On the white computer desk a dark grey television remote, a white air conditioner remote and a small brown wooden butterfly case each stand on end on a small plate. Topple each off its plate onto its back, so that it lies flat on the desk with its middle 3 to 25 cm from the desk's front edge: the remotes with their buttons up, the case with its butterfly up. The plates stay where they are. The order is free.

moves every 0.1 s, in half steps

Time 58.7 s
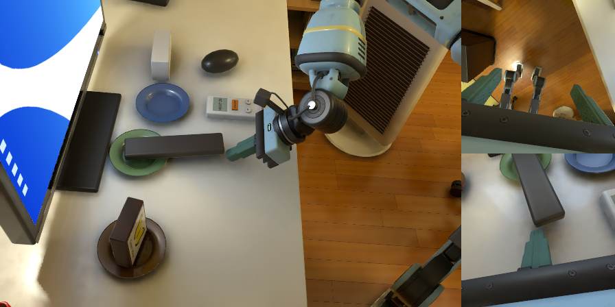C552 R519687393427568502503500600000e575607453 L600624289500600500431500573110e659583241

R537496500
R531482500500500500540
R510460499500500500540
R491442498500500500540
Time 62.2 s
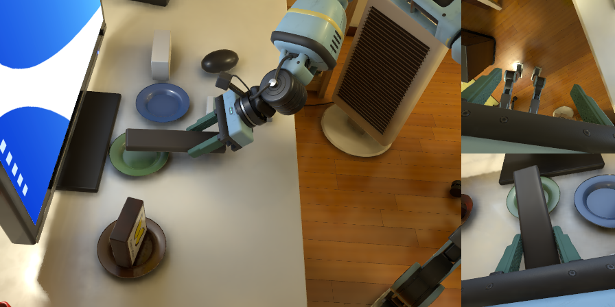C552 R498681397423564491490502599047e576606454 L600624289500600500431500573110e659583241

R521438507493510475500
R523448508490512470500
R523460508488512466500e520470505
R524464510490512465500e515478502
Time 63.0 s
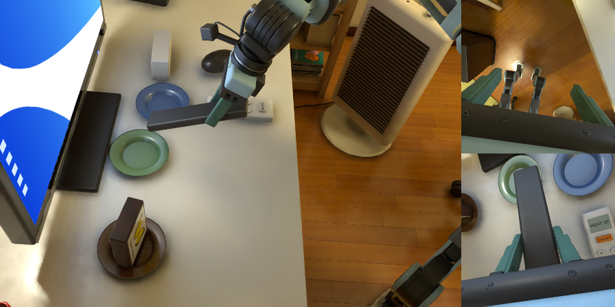C552 R509664401462592490513516598047e584594457 L600624289500600500431500573110e659583241

R522476506490512465500
R520478505490512465500
R520482505490512465500
R520484505490512465500
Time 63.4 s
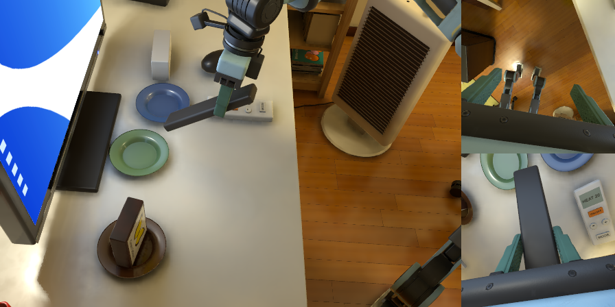C552 R513659402484598485525518595047e582595456 L600624289500600500431500573110e659583241

R518486503490512465500
R518488503491512467500
R517490502491512467500
R515490502490514465500
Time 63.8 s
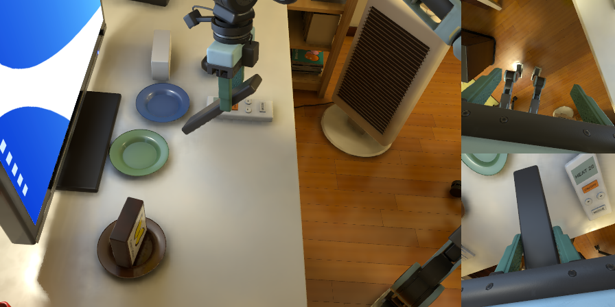C552 R517656402508597478538518591047e578599454 L600624289500600500431500573110e659583241

R515492502490514465500
R515494502490512465500
R515494500490512465500
R514496498490512465500
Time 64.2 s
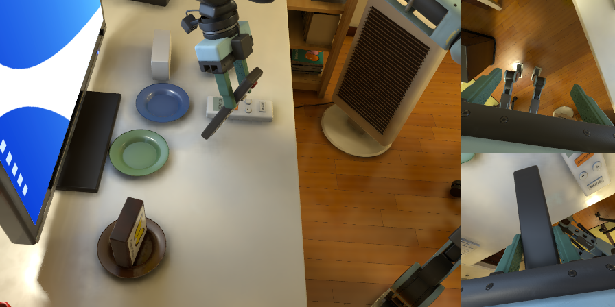C552 R521655402534588467552512584047e573603452 L600624289500600500431500573110e659583241

R513496501490512465500
R513498501490512465500
R512500499491512467500
R510510499493510473500
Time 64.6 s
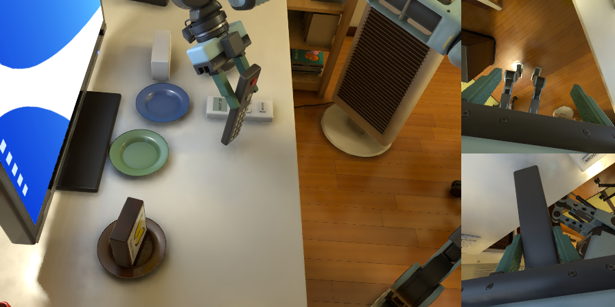C552 R524655402551574457562503579047e569608449 L600624289500600500431500573110e659583241

R506518500495506481500
R504518499497504488500
R502514499498502494500
R500508500
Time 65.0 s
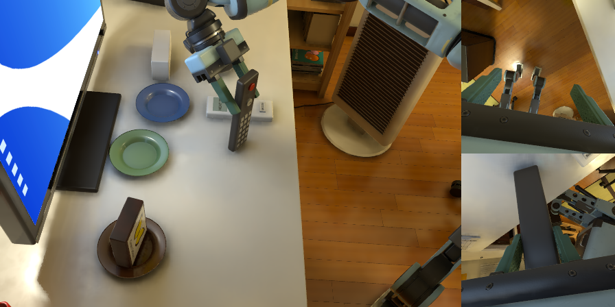C552 R524658402556569454564500577047e567611447 L600624289500600500431500573110e659583241

hold
hold
hold
R502500499502500501500
R503502497502500501519
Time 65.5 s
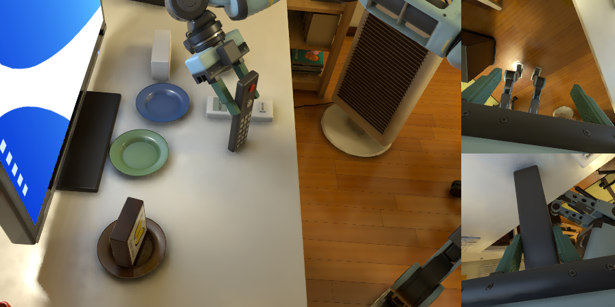C552 R524659402555570455564500577047e567611447 L600624289500600500431500573110e659583241

R504502499501500502500
hold
R500500500
R498500501501500502515
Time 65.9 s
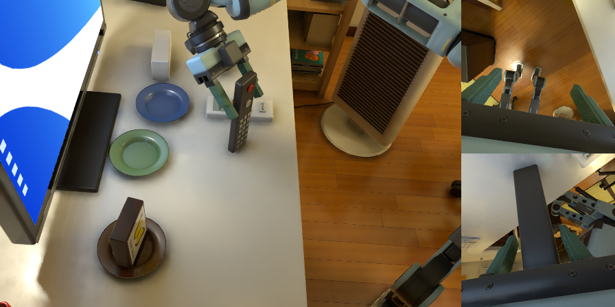C552 R525659402555570455564500577074e568610448 L600624289500600500431500573110e659583241

R498498501506500507500
R498496501513500515500
R498496501519500522500
R499494502522500527500
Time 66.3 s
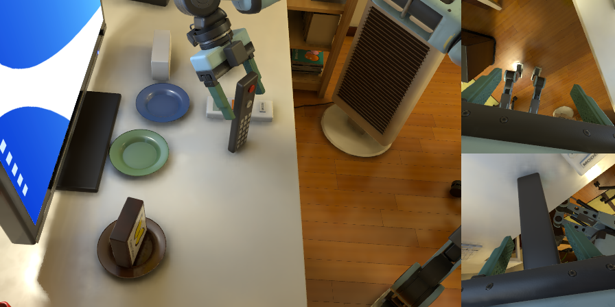C552 R524658402545581463564500577081e570607449 L600624289500600500431500573110e659583241

R499492502523500529500e523474516
R497492503523500529500e523476514
R496494501523500529500
R498496501525500528500
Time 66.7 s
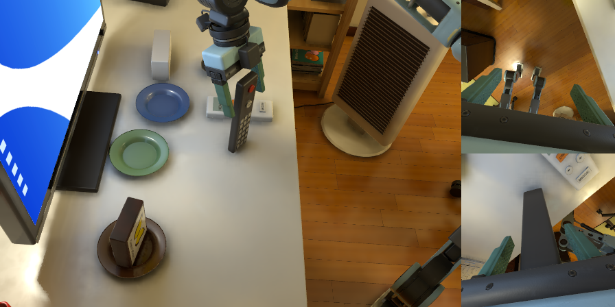C552 R524657402525595479564500577081e575600453 L600624289500600500431500573110e659583241

R498496501523500529500
R498498501523500529500
R499498502523500529500
R500498500523500529500
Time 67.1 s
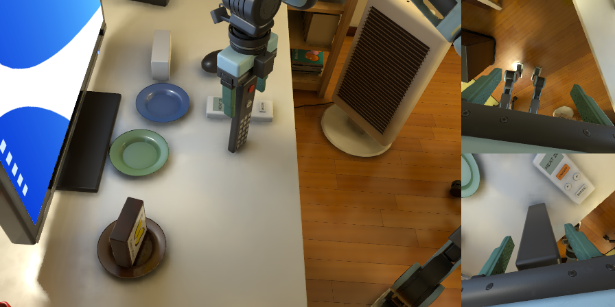C552 R523656403503600497564500577081e579595454 L600624289500600500431500573110e659583241

R500500500525500528500
R500502500524500527500
R500504500522498527500
R500506500523498529500
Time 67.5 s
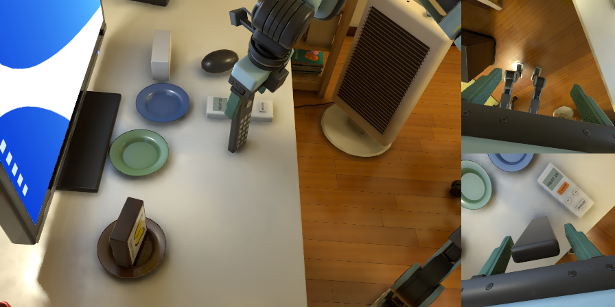C552 R523657403484598513564500577081e581591454 L600624289500600500431500573110e659583241

R500508500523500529500e492500494
R500512500523500529500e488508495
R500516500523500529500e483510492
R500518500525500528500
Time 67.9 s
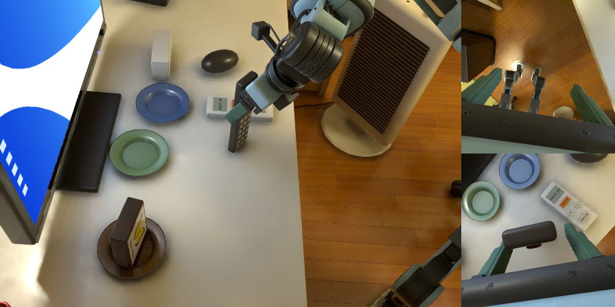C552 R523660403461586532564500577081e578592452 L600624289500600500431500573110e659583241

R500520500525500528500
R500522500523500529500
R501524502523500529500
R502522501524500527500
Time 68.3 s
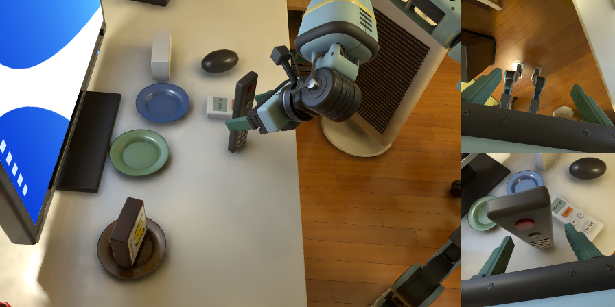C552 R523664403445571545564500577081e571599448 L600624289500600500431500573110e659583241

R502518499521500523500
R500512500513500517500
R500506500507500509500
R500502500503500503500
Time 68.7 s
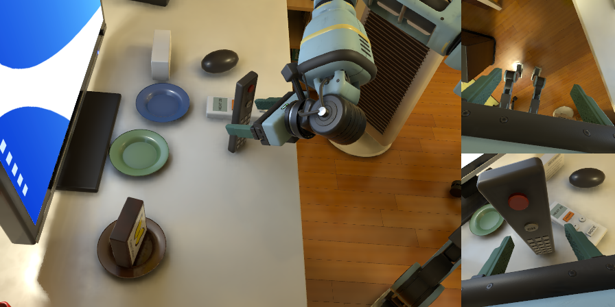C552 R523667403437557552564500577081e566609446 L600624289500600500431500573110e659583241

hold
hold
R493500506500498500487
R488500510500496500460
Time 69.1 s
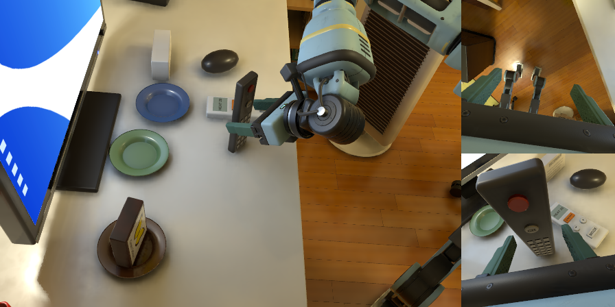C552 R522667404436557552563500578066e567608446 L600624289500600500431500573110e659583241

R491500507502496499460
R498500501500498500460
R500500500499500498460
R500500500499500498490
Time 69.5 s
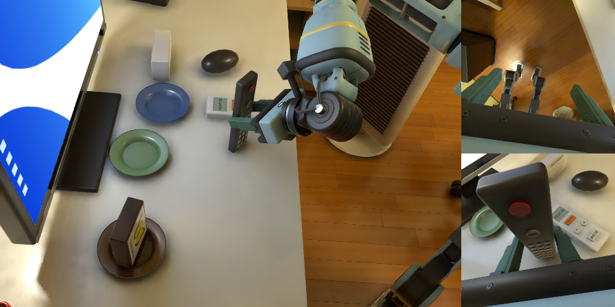C552 R522667404436557551562499578047e567606447 L600624289500600500431500573110e659583241

R500500500500500500490
R500500500500500500490
hold
hold
hold
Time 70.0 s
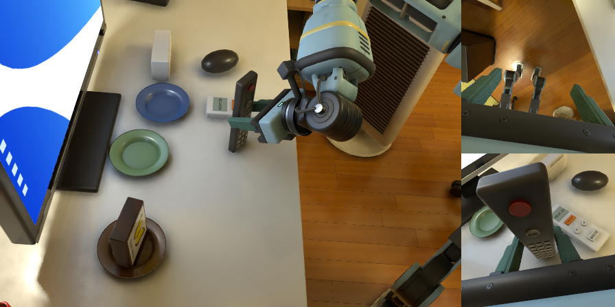C552 R522667404436557551562500578047e567606447 L600624289500600500431500573110e659583241

hold
R501482498496498495500
R501464498492498488500
R502466499490496480500
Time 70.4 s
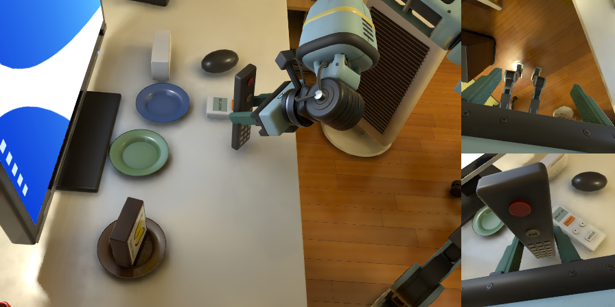C552 R522662404439564548561498579047e569601448 L600624289500600500431500573110e659583241

R500482500486494473500
R498498499483494469500
R498508499483494467500
R498516499483492467500
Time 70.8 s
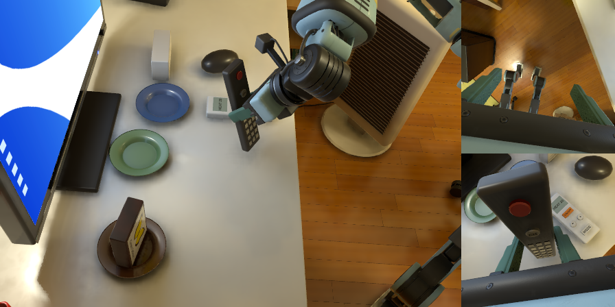C552 R522662404455582536556495583047e575593450 L600624289500600500431500573110e659583241

R498520501483492467500
R500520500485494469500
R500520500485494469500
R500522500483494469500
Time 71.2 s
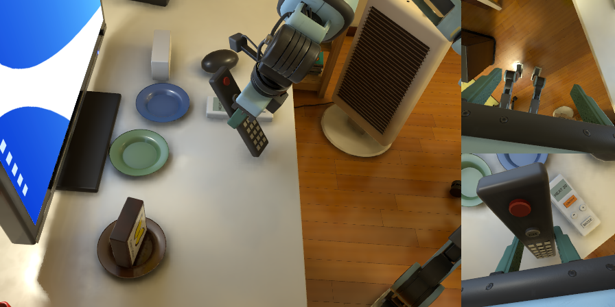C552 R521667404475594523550492586047e577592451 L600624289500600500431500573110e659583241

R498520501483494469500
R500520500483492467500
R500520500485492467500
R500518500485494469500
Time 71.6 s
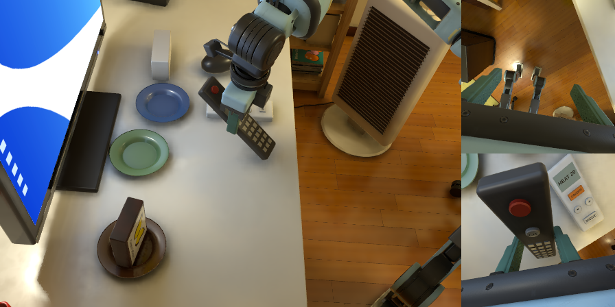C552 R521672403499600509543492590047e575596451 L600624289500600500431500573110e659583241

R500518500485494469500
R500518500485494469500
R500518500485494469500
R500518500483494469500
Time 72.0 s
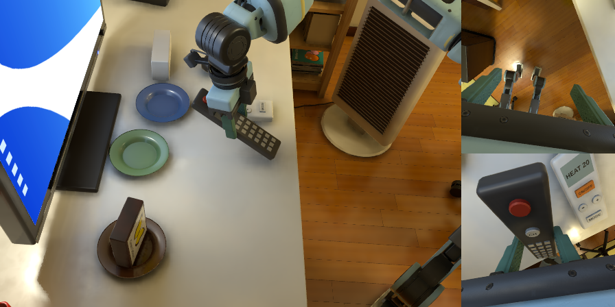C552 R521676403523597497537494593047e570604449 L600624289500600500431500573110e659583241

R500518500483494467500
R501518502485494467500
R501522502485492469500
R501530502486492473500
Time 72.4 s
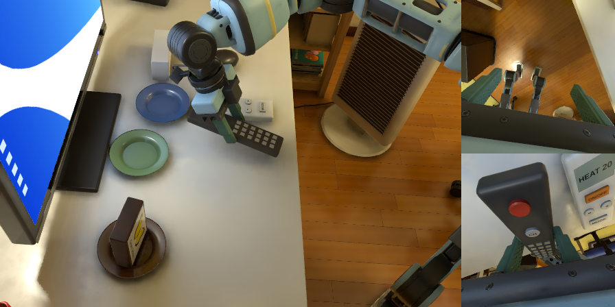C552 R521681404546588487530498595047e564616445 L600624289500600500431500573110e659583241

R500534500489494476500
R500536500494498485500
R500532500498500494500
R502526501
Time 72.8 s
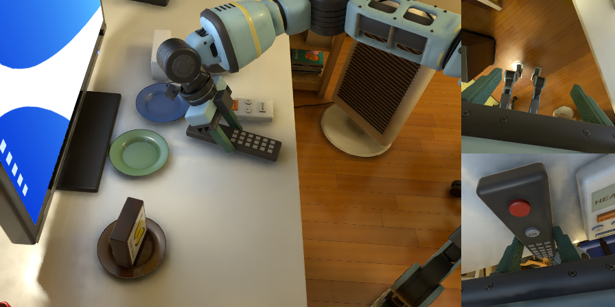C552 R521688404555582484529500596047e561626440 L600624289500600500431500573110e659583241

R502518499
R500510500
hold
hold
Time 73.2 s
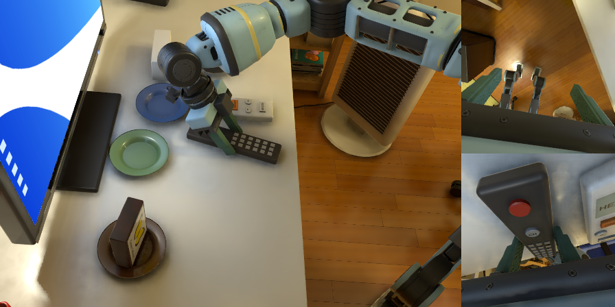C552 R522690404555582484529500596047e561627440 L600624289500600500431500573110e659583241

hold
R500504500500500500515
hold
hold
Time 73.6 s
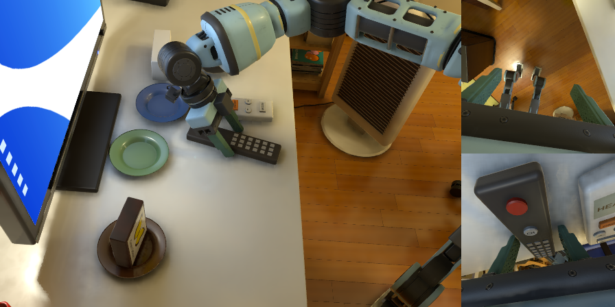C552 R522690404555582483529500596062e561626440 L600624289500600500431500573110e659583241

hold
R496494499500500500512
R492476500
R480456501501498504500
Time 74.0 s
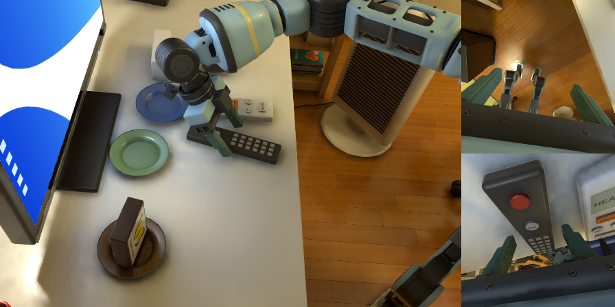C552 R521687404555582483529500596074e561626439 L600624289500600500431500573110e659583241

R463446500503496510500
R450456493503492518460
R440478486503488526460
R435494483503484532460
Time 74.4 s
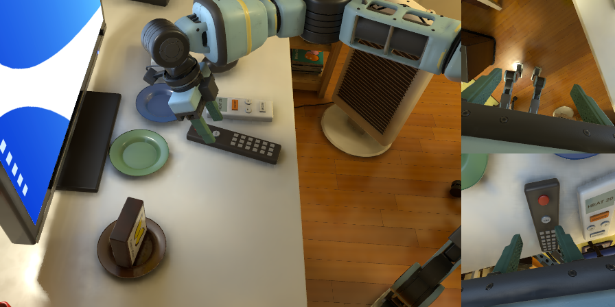C552 R509679402542590489521502598045e558628435 L600624289500600500431500573110e659583241

R435502483503484534460
R437502482503484534462
R436502480505484532500e488502478
R434502481505486532500
